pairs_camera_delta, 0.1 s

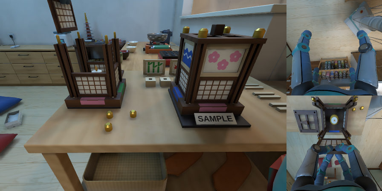R -206 -240 318, 0 87 50, -70 36 -62, 11, tips 0 -13 121, 12 0 122, 0 12 122, -11 0 122. L -468 -15 -181, 0 87 50, 76 -32 57, 126, tips 0 73 123, 73 0 123, 0 -73 123, -73 0 123. Base. Head -41 30. Camera 229, 0 -87 -50

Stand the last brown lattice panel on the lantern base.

R: position x=-1 y=+3 z=+2 rotation rx=-0.5 ry=-0.3 rz=-0.2 grip=-11 thumb thumb_x=+0 thumb_y=+16 thumb_z=-10 index index_x=-26 index_y=-1 index_z=-18 middle middle_x=+2 middle_y=-24 middle_z=-16 ring ring_x=+25 ring_y=-1 ring_z=-18 | L: position x=+0 y=+0 z=+0 | base forward=+0 left=+0 turn_left=+0.0
